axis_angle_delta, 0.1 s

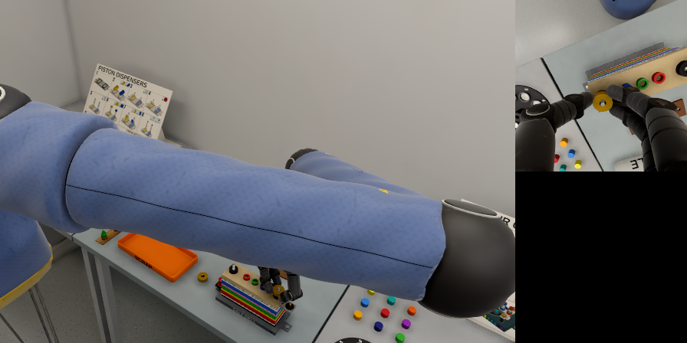R 519 -464 124, 1 1 -100, 42 91 2, 20, tips 0 -23 176, 15 17 177, -15 23 178. Base. Camera -131 -750 948, 72 41 -56, 54 -84 7

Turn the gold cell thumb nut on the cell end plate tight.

position: 0.3 0.0 0.0; rotation: 0.11 -0.07 0.99 4.0; gripper: 2.2; thumb: 0.0 0.1 0.0; index: 0.0 0.2 0.1; middle: 0.0 -0.1 0.0
base: 0.0 0.0 0.0
